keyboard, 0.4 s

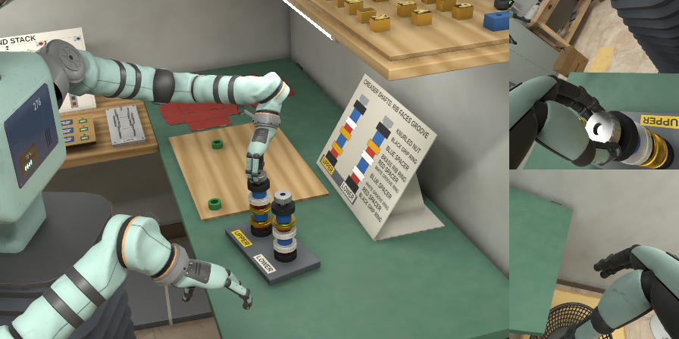R -105 708 842, 4 94 34, 99 0 -12, 81, tips 13 -10 103, 18 89 104, 3 90 105. L -39 781 1368, 0 100 0, 29 0 96, 33, tips 14 -14 104, 20 -59 105, 5 -60 105. Base. Camera 1765, -3 49 87, 100 6 0

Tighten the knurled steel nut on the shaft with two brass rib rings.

L> w1 e34 x15
